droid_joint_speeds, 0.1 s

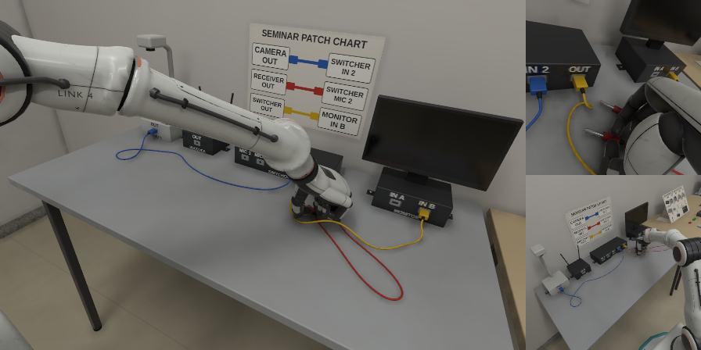R joints 28 31 85 2 30 -1, 742 -310 -3, 13 16 -98, 79 -61 0, 0, tips 25 52 154, 26 81 156, 9 62 96, -14 57 86, -30 57 77. Torso joints 271. Base. Camera 155 -515 467, 73 45 -51, 56 -83 6

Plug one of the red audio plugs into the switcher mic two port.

[0.00, -0.04, -0.04, -0.05, 0.09, 0.00, 1.00, 0.000, 0.000, 0.000, 0.000, 0.000, 0.000, 0.000, 0.000, 0.000, 0.000, 0.000, 0.000, 0.000, 0.000, 0.000, 0.000, 0.000, 0.000, 0.00]
